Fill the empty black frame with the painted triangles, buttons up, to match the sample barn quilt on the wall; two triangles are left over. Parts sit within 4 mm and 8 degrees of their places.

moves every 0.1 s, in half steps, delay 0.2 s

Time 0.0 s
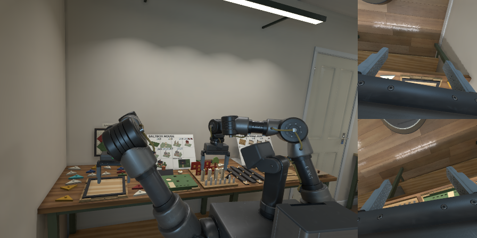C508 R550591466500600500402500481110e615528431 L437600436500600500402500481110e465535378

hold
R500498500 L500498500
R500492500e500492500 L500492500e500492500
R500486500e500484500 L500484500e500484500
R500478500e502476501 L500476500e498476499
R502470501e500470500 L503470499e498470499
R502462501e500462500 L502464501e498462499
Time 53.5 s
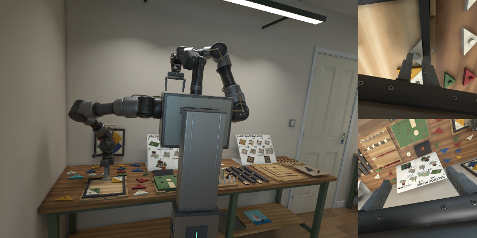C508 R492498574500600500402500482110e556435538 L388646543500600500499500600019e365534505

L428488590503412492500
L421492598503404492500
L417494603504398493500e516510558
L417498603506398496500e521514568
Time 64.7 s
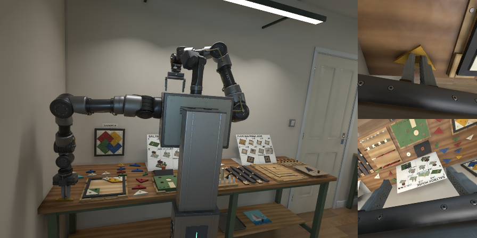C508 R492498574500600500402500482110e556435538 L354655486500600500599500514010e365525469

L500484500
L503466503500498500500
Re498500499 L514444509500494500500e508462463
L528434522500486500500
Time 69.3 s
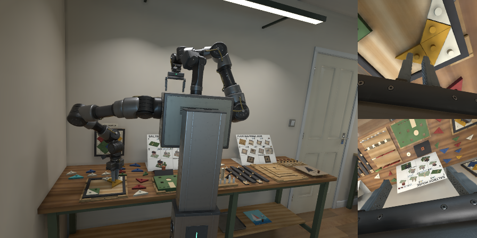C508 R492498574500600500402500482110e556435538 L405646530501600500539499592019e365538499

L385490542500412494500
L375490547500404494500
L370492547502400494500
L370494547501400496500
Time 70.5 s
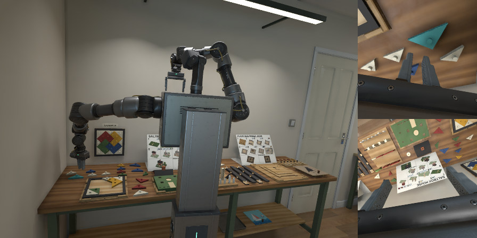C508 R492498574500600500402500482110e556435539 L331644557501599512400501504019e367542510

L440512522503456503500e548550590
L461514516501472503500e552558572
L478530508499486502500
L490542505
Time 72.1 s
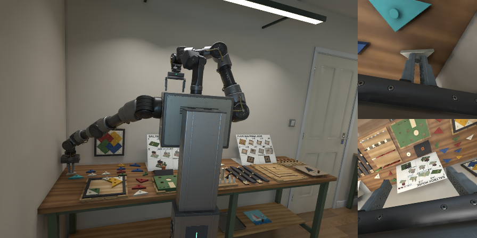C508 R492498574500600500402500482110e556435539 L318655562496599513405500469010e382563529

L500476500e472448497
L506456494500506500500e447406476
L520436484500518500500e431384443
L545434467500540500500e429386402
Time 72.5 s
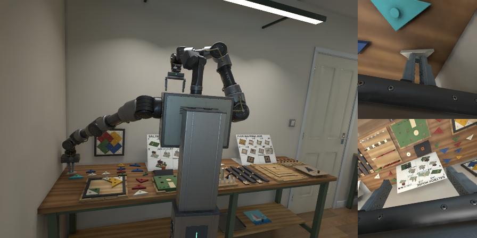C508 R492498574500600500402500482110e556435539 L317652562495599513405500469010e377554527

L571446446498564499500
L594466428499584497500
L611480415499600497500
L620490407499608497500
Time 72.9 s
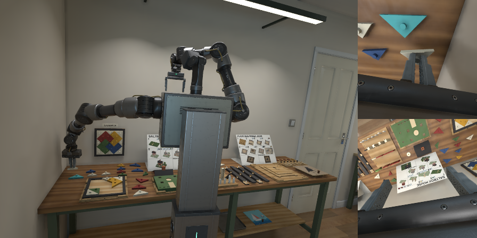C508 R492498574500600500402500482110e556435539 L327641555499599514400499500010e365534506

L621498403499610497500
L622504402499612497500
L622508400499614497500
L613512407501606498500
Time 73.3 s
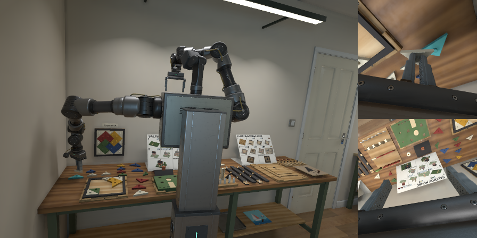C508 R492498574500600500402500482110e556435539 L350639537508599510425499566010e363528486

L602514416499594497500
L579514434498572499500
L553516456498550499500
L530520474501528498500
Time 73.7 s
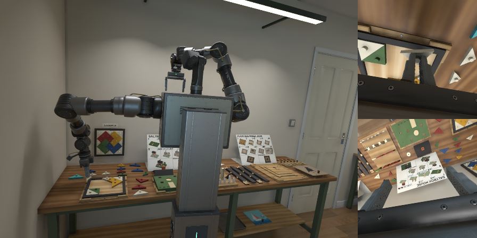C508 R492498574500600500402500482110e556435539 L371642520513599502483500599010e364527476

L513526487501512498500
L504522495
L500514500500500500500
hold
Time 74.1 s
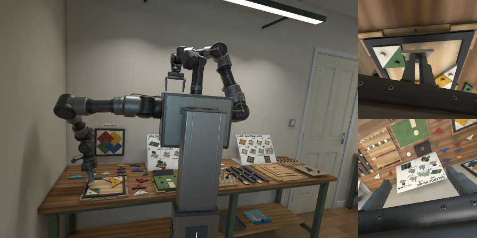C508 R492498574500600500402500482110e556435539 L376646515514599500501500600010e363528478

hold
hold
L500500500
L500504500500496500500
L498510499
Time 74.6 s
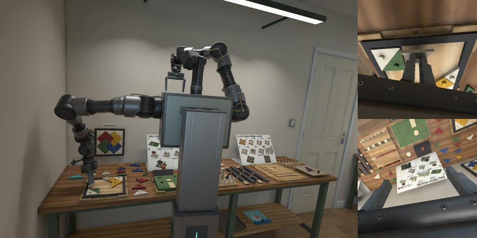C508 R492498574500600500402500482110e556435539 L376647515514599500501500600010e363528478

L499512497
L501512498
L500512500
L498512499
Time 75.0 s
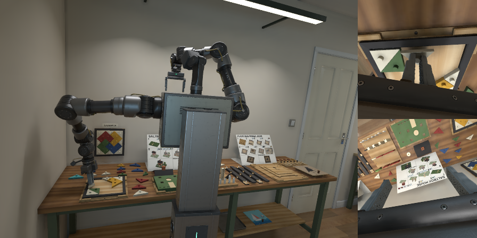C508 R492498574500600500402500482110e556435539 L376649515514599500499500600010e363529480

L499510497
L499506497
L500504500
hold
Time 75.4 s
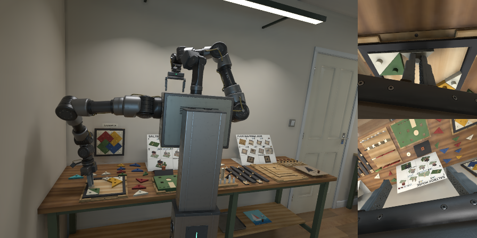C508 R492498574500600500402500482110e556435539 L375651515514599500499500600010e363529481

hold
L500500500500500500510
hold
hold
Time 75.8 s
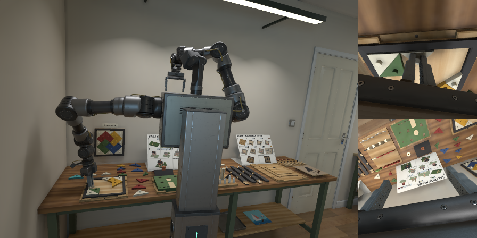C508 R492498574500600500402500482110e556435539 L375651515514599500499500600010e363530481

hold
L503498499
L503486499
L502470501
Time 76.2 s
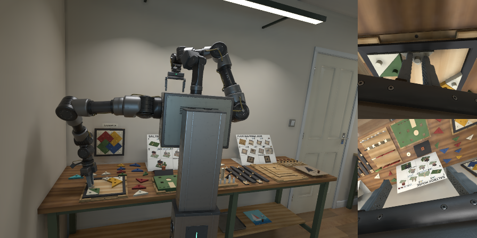C508 R492498574500600500402500482110e556435539 L375651515514599500499500600020e363530481

L510466508
L525472513499500502500
L552480528499500504500
L577484541501502504500
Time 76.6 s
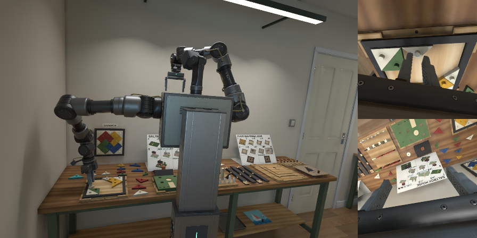C508 R492498574500600500402500482110e556435539 L378646516514599500499500600020e363528478

L602488555501502504500
L615490560500502506500
L620492563500502506500
L622494564500502506500
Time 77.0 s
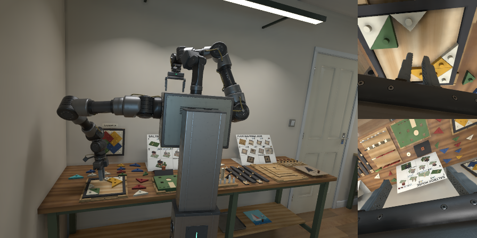C508 R492498574500600500402500482110e556435539 L395643525510600500500500600020e363531488

L622498564500502506500
L622502564500502506500e545544661
L622506564500502506500
L618510563500502506500
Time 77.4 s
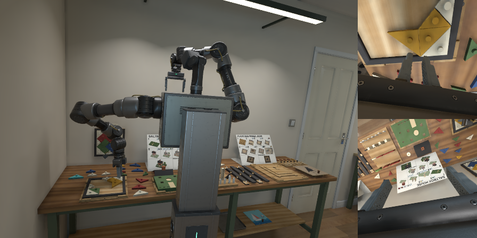C508 R492498574500600500402500482110e556435538 L419643538505600500502500600020e368540515

L610510556498502506500
L595510549498502506500
L570512536
L543516523501502503500e547516549
